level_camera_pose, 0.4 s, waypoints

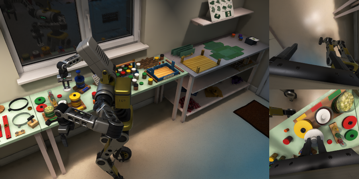R -555 1089 1405, 0 100 0, -96 0 -28, 21. L -367 972 789, 0 100 0, 2 0 100, 110. Base. Camera 1307, 1 62 79, 100 -1 0
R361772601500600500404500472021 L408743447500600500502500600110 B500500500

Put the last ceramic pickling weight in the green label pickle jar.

R361772601500600500404500472000 B565507615
